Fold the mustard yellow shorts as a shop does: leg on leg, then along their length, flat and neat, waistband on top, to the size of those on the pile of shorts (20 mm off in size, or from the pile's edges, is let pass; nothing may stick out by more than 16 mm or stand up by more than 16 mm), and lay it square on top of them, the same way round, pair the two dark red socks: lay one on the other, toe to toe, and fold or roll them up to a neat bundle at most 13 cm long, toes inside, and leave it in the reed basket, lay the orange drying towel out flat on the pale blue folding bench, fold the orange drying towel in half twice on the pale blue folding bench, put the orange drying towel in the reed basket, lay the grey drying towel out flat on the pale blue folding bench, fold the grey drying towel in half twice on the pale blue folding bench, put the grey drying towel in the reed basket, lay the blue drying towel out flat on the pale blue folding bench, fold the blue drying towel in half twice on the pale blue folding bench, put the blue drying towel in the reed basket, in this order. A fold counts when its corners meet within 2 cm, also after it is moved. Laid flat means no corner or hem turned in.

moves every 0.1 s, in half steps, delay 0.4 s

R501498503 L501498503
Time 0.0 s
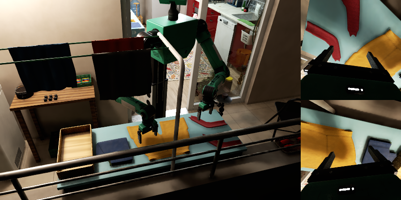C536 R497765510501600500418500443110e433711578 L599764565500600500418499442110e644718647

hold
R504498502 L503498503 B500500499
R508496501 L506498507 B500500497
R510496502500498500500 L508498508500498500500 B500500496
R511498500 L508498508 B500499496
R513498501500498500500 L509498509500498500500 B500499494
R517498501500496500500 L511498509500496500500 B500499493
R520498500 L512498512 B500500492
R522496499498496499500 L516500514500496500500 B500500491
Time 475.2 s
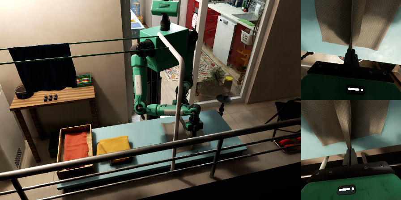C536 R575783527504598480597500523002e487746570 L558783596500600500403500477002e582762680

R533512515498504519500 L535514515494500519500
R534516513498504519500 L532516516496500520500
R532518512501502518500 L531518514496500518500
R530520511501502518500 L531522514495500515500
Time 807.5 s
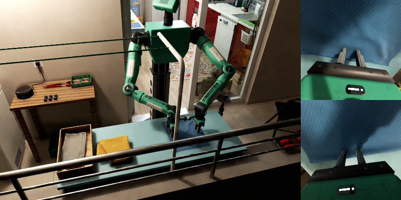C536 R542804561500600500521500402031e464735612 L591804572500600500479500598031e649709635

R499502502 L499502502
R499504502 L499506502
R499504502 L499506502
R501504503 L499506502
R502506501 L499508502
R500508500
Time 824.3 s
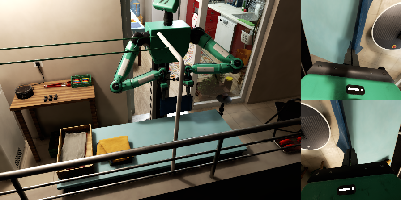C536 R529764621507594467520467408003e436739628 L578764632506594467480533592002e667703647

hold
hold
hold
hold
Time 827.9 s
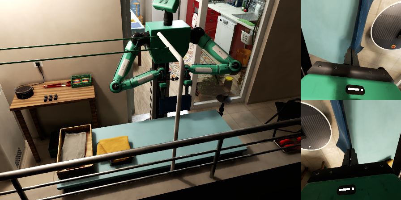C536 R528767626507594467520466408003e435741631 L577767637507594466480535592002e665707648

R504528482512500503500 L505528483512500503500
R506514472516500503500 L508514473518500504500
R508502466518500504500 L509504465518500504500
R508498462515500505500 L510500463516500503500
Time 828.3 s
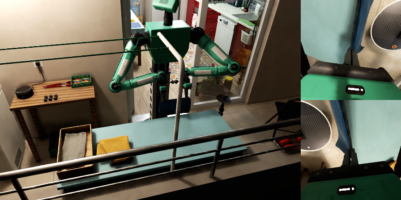C536 R528775626506594467520466408003e433741634 L577775637507594467480534592002e664710649

R508498462515500505500 L510498463515500505500
R507500464518500504500 L509500465517500505500
R507502464520500504500 L507500464520500504500
R507504464522500505500 L507502464523500503500
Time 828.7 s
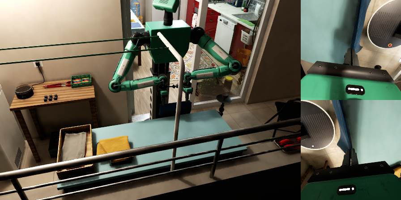C536 R529780620504597478521477405003e434740631 L578779632505597478480523595002e666707649

R507504464522500505500 L508504466523500503500
R506504466522500505500 L509506465522500505500
R506506466522500505500 L508508466522500505500
R508510468522500505500 L508510468524500506500
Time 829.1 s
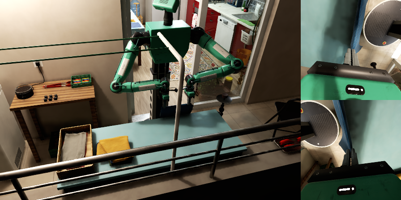C536 R531780612501600492521491403003e438738626 L580780623502600491479509597002e667702647

R506514468522502505500 L507514470522500505500
R505518469522502505500 L507518470523498503500e478504479
R505520469520500504500 L506520472523500503500e475506478
R507522470520500504500 L508520473520500504500e473512482
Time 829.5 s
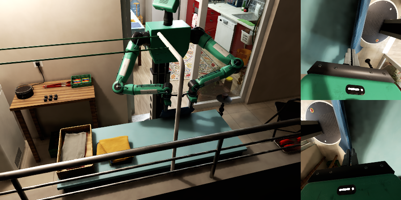C536 R533781603498600509521509403003e443737621 L582781615498600509479491597002e665701644

R506522472521500507500e535484470 L508522473520500504500e469516482
R506522472519500506500e534474463 L508524473520500504500
R504524471520500504500e537480471 L505524474520500504500
R504524471518500504500 L507524475519500502500
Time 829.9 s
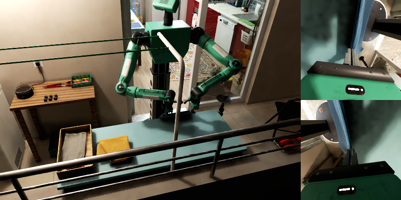C536 R534786596495596526520526406003e450737617 L583785608495596526480473594002e661702640

R503526473518500504500 L507526475519500502500
R504524476517500505500 L505526478518500504500
R503518484514500504500 L505520485514500504500
R501512492508500501500 L503512493508500501500
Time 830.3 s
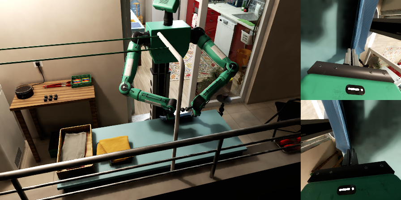C536 R536791590491591541519542411003e458733611 L585791601491591541481458589002e654705636

hold
L501498503
hold
hold
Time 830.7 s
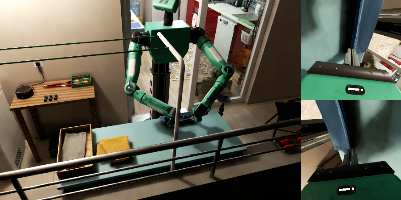C536 R537797584488584553518555418003e468732608 L586796596488584553482446582002e645710633

hold
R500504496502500501500 L502504496503500499500
R501508492504500502500 L503508493504500500500
R502510486505500502500 L505510489506500501500
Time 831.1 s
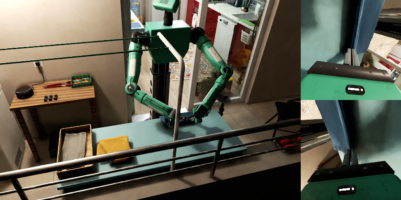C536 R537797584488583554518555419003e469732608 L586797595488583554482445581002e644710633

R502512481505500502500 L505512485506502501500
R504512480505500502500 L506512481506502501500
R503510479505500502500 L504510480506500501500
R503508477 L505508478
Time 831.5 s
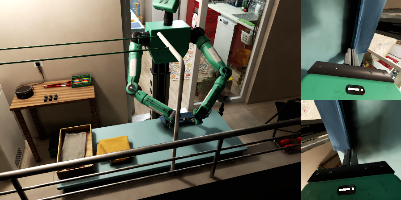C536 R537799582488582557517558420003e472732607 L587799593488581557482442580002e640712631

R503506477502500501500 L505506478502500501500
R504504476 L506504476
R504504476 L507504479
R501502483 L505502485
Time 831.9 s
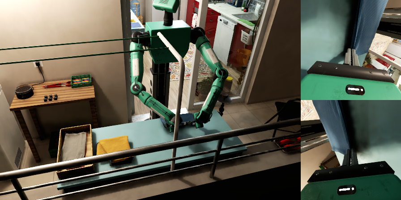C536 R538802577487579560516561423003e479730606 L587801589487579560483438577002e634713629

R501498492 L501500492
R499498497 L501498498
hold
hold
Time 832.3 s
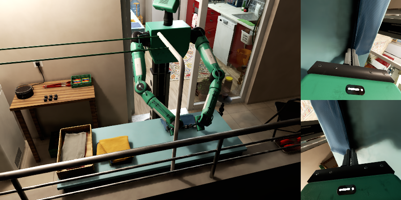C536 R539803572487578561516562423003e487727604 L589803584487578561484438577002e627714627

R498496504499498502507 L501496503500500500510
L501496503500500500508
R501496503500500500500
hold
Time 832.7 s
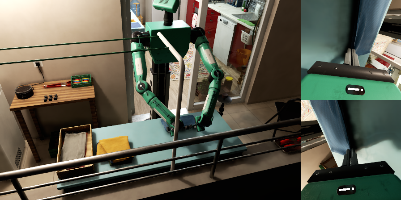C536 R540803571487579561516562423003e489726603 L589803583487578561484438577002e625714626

hold
hold
hold
hold
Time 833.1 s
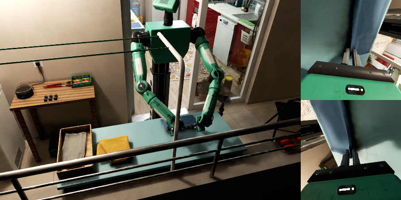C536 R540803571486578560516562423010e489726603 L589803583487578561483438577010e625714626

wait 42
R498498504500500500510 L499498502500500500510
L499496502
R499496502
hold
hold
hold
hold
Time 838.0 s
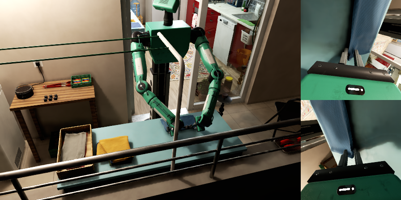C536 R540803571486578561516562423020e489726603 L589803583487578561484438577020e625714626

hold
R498496504 L499496506
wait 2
L499498502
R498498504
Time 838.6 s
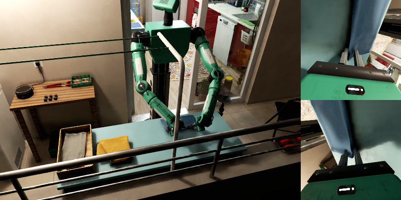C536 R540803571486578561516562423020e489726603 L589802583487578561484438577020e625714626

R499496502498500499500 L499498502
R501494498496500498500 L502494496496500498500
R501492492495500498500 L502490490493500497500
R501484487490500498500 L504482486488500497500
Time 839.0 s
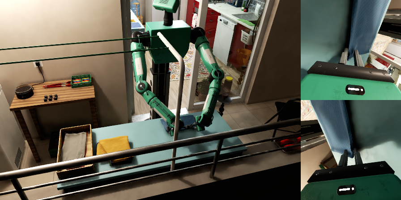C536 R540803571486578561516562423020e488726603 L589802583487578561484438577020e626714626

R500476489485500495500 L503476488486500498500e527476494
R500474500479500493500 L500474496480500496500
R499474508476500494500 L498474504476500494500
R497474512476500496500 L498472510474500495500
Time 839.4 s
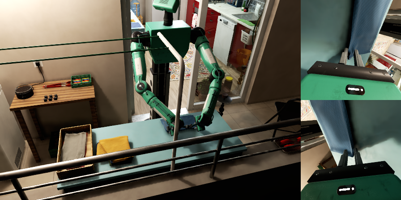C536 R540801569487581557517558420020e486726603 L589801580488582557483442580020e628712626

R497474512476500494500 L498472510474500495500
R497478516475500493500 L499476513474500495500
R497480516474500495500e449500506 L497480516474500495500
R495482522476500496500 L496482520476500496500
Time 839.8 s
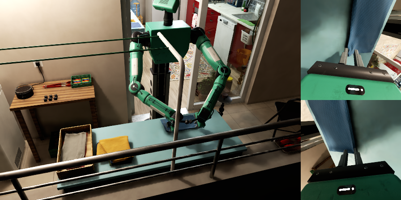C536 R540796569490589544519545413020e476727603 L589796580491589544481455587020e637708627

R494484524476500494500 L494486524478500495500
R493488525478500495500 L493488525478500495500
R493490525480500496500 L493488525480500496500
R497494521486500496500 L496490520484502497500
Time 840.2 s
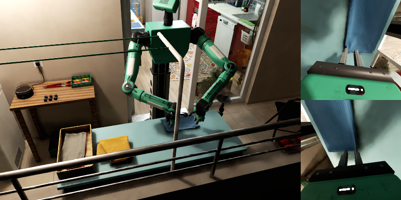C536 R540792572494597525520526405020e463728605 L589791583495597525480474594020e650702632

R497496512493500497500 L497494512490500498500
R499496506496500498500
L501500503500500500500
hold
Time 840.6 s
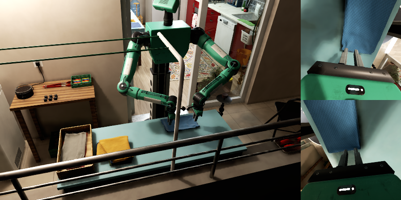C536 R538789577498600509521509403020e454729608 L588789588498600509479490597020e657700635

hold
R499498502 L502502510500498500508e502496501
L505506518500496500524
L511510525498492499500
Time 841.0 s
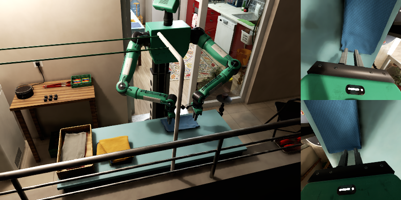C536 R538789578499600506521507402020e452730609 L587789589499600507479493598020e658699636

L513516530496490498519
L513516530496488500500
L513516530497486501524
L511518529498486499500
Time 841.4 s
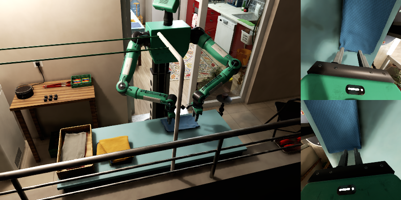C536 R538789577499600507521507402020e452730609 L588790591499600506477493597044e659699637

L509520524496486498504
L504524519
L503528519500498500500
L503522512
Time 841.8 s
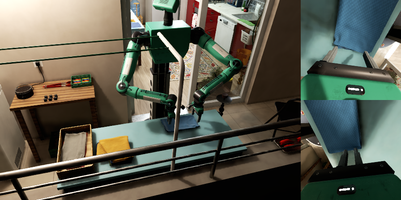C536 R538789578499600507521507402020e452730609 L591794597498600504467496594087e663701642

L501514507
hold
L499500502
hold
